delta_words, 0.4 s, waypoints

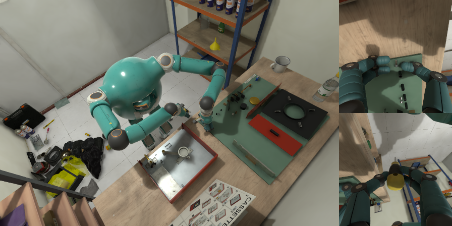R -30 938 621, 26 83 49, -69 -19 70, 22, tips 0 -21 145, 12 16 146, -12 20 146. L 91 965 521, 0 100 1, -44 -1 90, 20, tips 0 19 129, 12 -18 130, -12 -18 131. Base. Camera 972, -11 83 54, 99 13 0

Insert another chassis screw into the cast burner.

R right 0 close 14t500535481i500467481m500467482 L right 1 away 3 open 1t500499501i500500501m500499500 B500500500
